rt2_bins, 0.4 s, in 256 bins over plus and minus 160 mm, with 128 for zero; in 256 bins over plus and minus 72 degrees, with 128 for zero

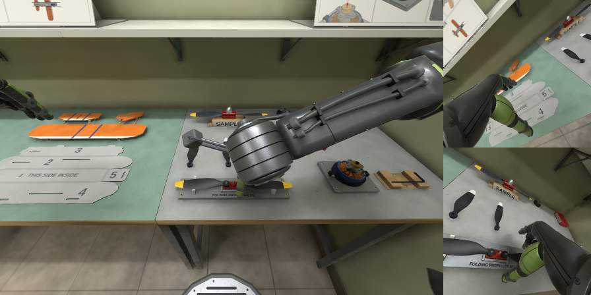R 357 -60 67, 6 1 -100, 94 -33 5, 70, tips 15 -10 123, 16 105 124, 6 45 77, -10 40 66, -21 39 59. L 333 369 218, 0 0 -100, -100 0 0, 96, tips 15 12 123, 21 -106 124, 4 -106 125, -13 -107 122, -28 -104 102. Base. Head 0 43. Camera 103 2 394, 73 0 -68, 0 -100 0

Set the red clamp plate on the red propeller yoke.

0 132 120 127 128 128 131 93 128 139 130 127 122 130 128 127 126 128 128 128 128 128 128 128 128 128 128 128 128 0 128 128 128 128 128 128 128 128 128 128 128 128 128 128 128 128 128 128 128 128
